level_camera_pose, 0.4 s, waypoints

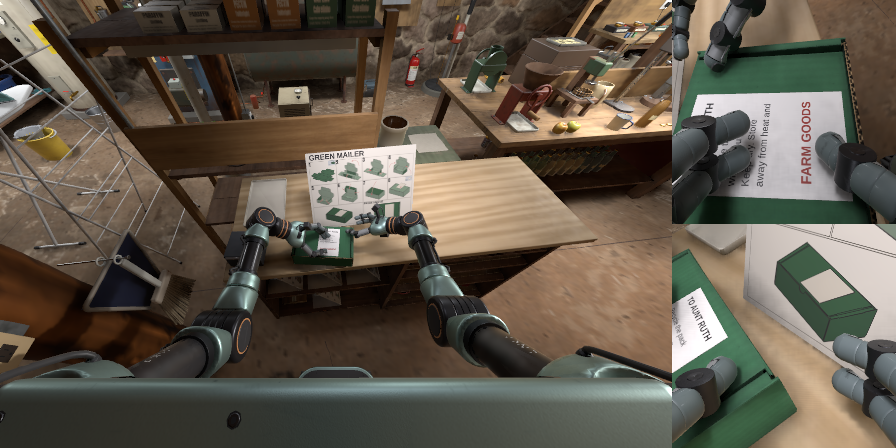R 70 689 510, -76 53 38, 54 19 82, 57, tips 0 -37 145, 12 37 146, -12 37 147. L -41 677 424, 77 63 8, -5 19 -98, 38, tips 0 28 145, 12 -28 147, -12 -28 146. Base. Head 0 53. Camera 1619, 0 80 60, 100 0 0
R518672378424553538554519582057t500500500i500500500m500500500 L490669356577563508495519402038t500500500i500500500m500500500 B500500500 E500500

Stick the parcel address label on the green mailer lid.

R518674378425554539555518581057t500499501i500501500m500501500 L499671358577563508495518402041t500502501 B500501500
